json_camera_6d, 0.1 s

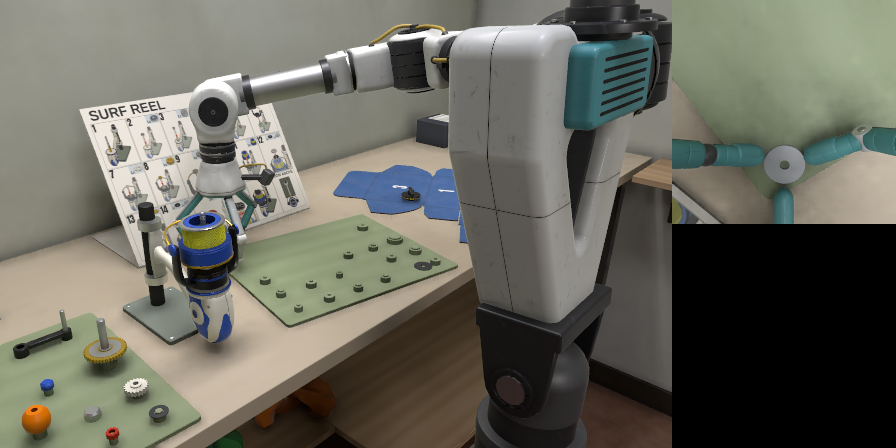R -199 76 1087, 0 92 39, -48 34 -81, 34, tips 0 -23 167, 20 12 167, -20 11 167. Camera 486, 1 -92 -39
{"arm": {"position": [-0.199, 0.076, 1.087], "rotation": [0.876, 0.191, -0.442, -0.482, 0.345, -0.806], "gripper": 0.034, "thumb": [0.000, -0.023, 0.167], "index": [0.020, 0.012, 0.167], "middle": [-0.020, 0.011, 0.167]}}

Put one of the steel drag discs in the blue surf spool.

{"arm": {"position": [-0.199, 0.081, 1.089], "rotation": [0.877, 0.192, -0.441, -0.481, 0.344, -0.806], "gripper": 0.033, "thumb": [0.000, -0.023, 0.167], "index": [0.020, 0.011, 0.168], "middle": [-0.020, 0.011, 0.168]}}
